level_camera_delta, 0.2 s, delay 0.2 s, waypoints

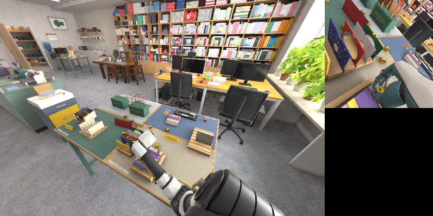R -100 632 495, -2 100 0, -6 0 100, 8, tips 19 38 123, 23 54 124, 6 66 125, -10 41 57, -22 42 51. Base. Head -46 32. Camera 712, 0 54 84, 100 0 0

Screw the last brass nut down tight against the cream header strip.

R504504498499597498492t497503499i499498499m499492497r499501499l501499500 B500500500 E501500
